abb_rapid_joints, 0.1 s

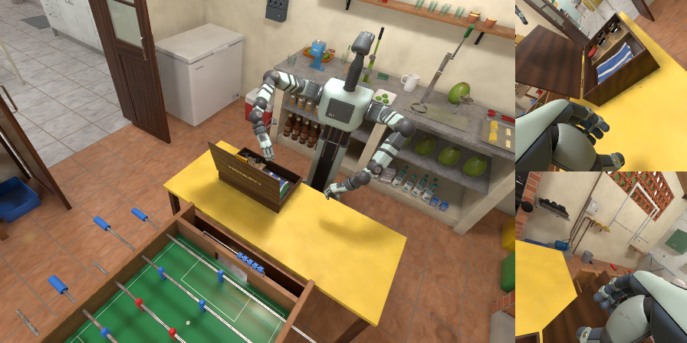R joints 122 38 44 71 9 -39 -53, 640 -179 356, -2 39 -92, 79 58 23, 36, tips 12 15 104, 18 64 106, 3 64 105, -10 64 102. L joints 119 25 18 89 -10 -27 -81, 541 159 167, 0 0 -100, -32 95 0, 30, tips 13 -18 104, 18 -61 105, 4 -61 105, -10 -61 102. Torso joints 809. Base. Camera 1608 190 1281, -64 -29 -71, -48 87 8
T_ROB_R: MoveAbsJ [122.4,37.8,43.8,71.3,8.6,-38.8,-53.5], vmax, fine, tool0;
T_ROB_R: g_MoveTo 35.9;
T_ROB_R: Set_thumb [12.3,15.0,104.5];
T_ROB_R: Set_index [17.8,63.6,105.6];
T_ROB_R: Set_middle [3.4,63.5,104.9];
T_ROB_R: Set_ring [-10.5,63.8,101.9];
T_ROB_L: MoveAbsJ [119.2,25.5,17.9,89.2,-10.0,-27.0,-81.3], vmax, fine, tool0;
T_ROB_L: g_MoveTo 30.1;
T_ROB_L: Set_thumb [12.6,-18.1,104.4];
T_ROB_L: Set_index [17.6,-60.6,105.2];
T_ROB_L: Set_middle [3.7,-61.1,105.0];
T_ROB_L: Set_ring [-10.2,-60.8,102.5];
Set_torso [809.1];
Set_base [0.0,0.0,0.0];

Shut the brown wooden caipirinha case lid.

T_ROB_R: MoveAbsJ [124.1,39.4,45.3,71.6,10.2,-33.3,-48.4], vmax, fine, tool0;
T_ROB_R: g_MoveTo 36.1;
T_ROB_R: Set_thumb [12.5,15.3,104.5];
T_ROB_R: Set_index [17.8,63.2,105.5];
T_ROB_R: Set_middle [3.4,63.1,104.9];
T_ROB_R: Set_ring [-10.4,63.6,101.9];
T_ROB_L: MoveAbsJ [119.2,25.5,17.9,89.1,-10.0,-27.1,-81.3], vmax, fine, tool0;
T_ROB_L: g_MoveTo 30.2;
T_ROB_L: Set_thumb [12.7,-17.9,104.4];
T_ROB_L: Set_index [17.9,-60.9,105.2];
T_ROB_L: Set_middle [3.7,-60.7,105.2];
T_ROB_L: Set_ring [-10.2,-61.0,102.5];
Set_base [0.0,0.1,0.0];
